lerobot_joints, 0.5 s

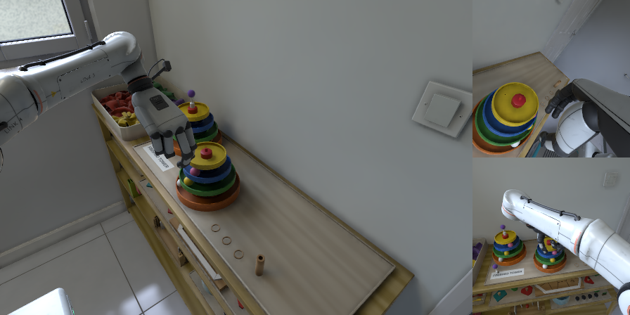R joints -33 18 73 -80 128 64, 571 182 188, 0 0 -100, 19 -98 0, 43, tips 21 34 176, 33 99 178, 9 98 178, -14 57 94, -30 55 85. Torso joints 325. Base. Camera 315 -412 663, 50 62 -61, 79 -61 2
{"j1.pos": -33.5, "j2.pos": 17.8, "j3.pos": 73.4, "j4.pos": -80.4, "j5.pos": 128.2, "j6.pos": 63.5, "grip.pos": 32, "thumb_x.pos": 21.3, "thumb_y.pos": 34.2, "thumb_z.pos": 176.2, "index_x.pos": 33.5, "index_y.pos": 99.0, "index_z.pos": 178.3, "middle_x.pos": 9.0, "middle_y.pos": 98.5, "middle_z.pos": 177.8, "ring_x.pos": -13.9, "ring_y.pos": 56.8, "ring_z.pos": 93.5, "little_x.pos": -30.5, "little_y.pos": 55.4, "little_z.pos": 84.9, "t1.pos": 324.8, "forward.pos": 0.0, "left.pos": 0.0, "turn_left.pos": 0.0}

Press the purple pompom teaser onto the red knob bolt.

{"j1.pos": -33.5, "j2.pos": 17.8, "j3.pos": 72.8, "j4.pos": -81.0, "j5.pos": 128.9, "j6.pos": 62.7, "grip.pos": 32, "thumb_x.pos": 21.6, "thumb_y.pos": 34.1, "thumb_z.pos": 176.2, "index_x.pos": 33.4, "index_y.pos": 98.9, "index_z.pos": 178.4, "middle_x.pos": 8.9, "middle_y.pos": 98.9, "middle_z.pos": 177.8, "ring_x.pos": -13.9, "ring_y.pos": 56.4, "ring_z.pos": 92.8, "little_x.pos": -30.2, "little_y.pos": 55.5, "little_z.pos": 85.0, "t1.pos": 287.2, "forward.pos": 0.2, "left.pos": 0.0, "turn_left.pos": 0.0}
